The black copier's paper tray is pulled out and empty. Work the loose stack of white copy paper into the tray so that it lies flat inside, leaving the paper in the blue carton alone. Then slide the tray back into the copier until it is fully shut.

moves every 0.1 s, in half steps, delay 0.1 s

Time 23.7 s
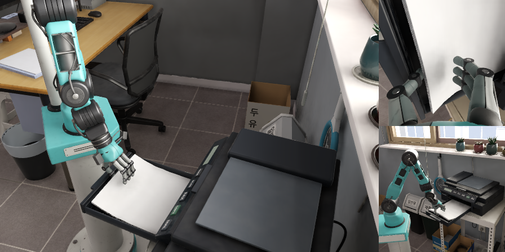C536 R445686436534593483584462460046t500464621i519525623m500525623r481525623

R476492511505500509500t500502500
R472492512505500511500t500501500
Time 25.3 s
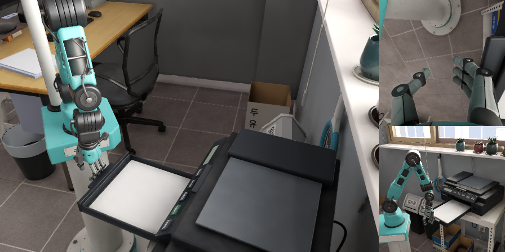C536 R415694450481598508588520458037t500473622i519525623m500525623r481525623

Ri500501500
hold
R502500499t500502500i500498500m500498500r500499500
R507500496499500498500t500505500i500495500m500494499r500496500
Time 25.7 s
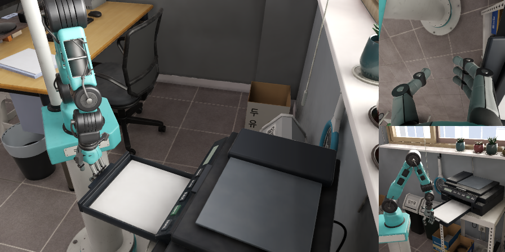C536 R415694450481598508588520458037t500473622i519525623m500525624r481525623

R516500491498500494500i500495500r500496500
R527500486494500487500t500505500i500495500m500494500r500496500
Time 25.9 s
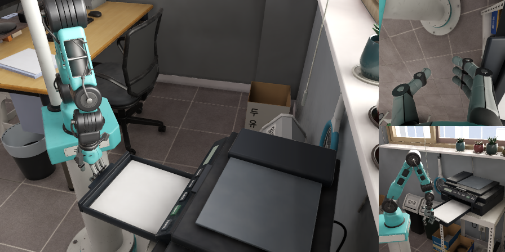C536 R416694450483598507589519458031t500476622i519522623m500522623r481522623

R540500480490500480500t500505500i500496500r500496500
R553498476488500474500t500504499i500498500m500499500r500499500
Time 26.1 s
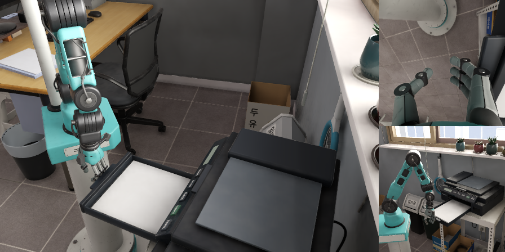C536 R419694448488599505590512458026t500478622i519519623m500519623r481519623

R561498472485500469500t500511496i500495498m500495498r500496499
R562500469484500467500t500517493i500491497m500491497r500492498
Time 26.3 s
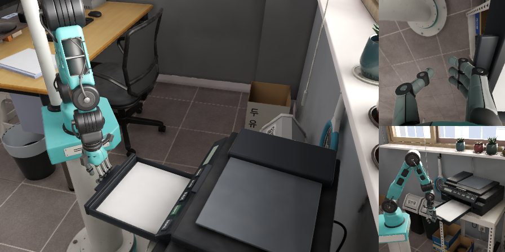C536 R426694445499600500590501457022t500481621i519517623m500517623r481517622

R564500469484500467500t500515495i500493498m500493498r500493498
R571500465485500471500t500495503i500504502m500504502r500504502
